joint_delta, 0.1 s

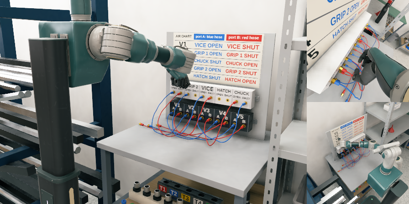R joints 75 13 -77 69 43 -107 141, 662 -52 236, 24 14 -96, 6 -99 -13, 11, tips 17 28 106, 17 66 108, 7 44 74, -10 41 64, -22 40 58. Torso joints 866. Base. Camera -649 -842 562, 78 57 -26, 59 -80 0

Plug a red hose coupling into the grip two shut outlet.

R507504497583498485477499t500500500i500500500m500500500r500500501l500500500
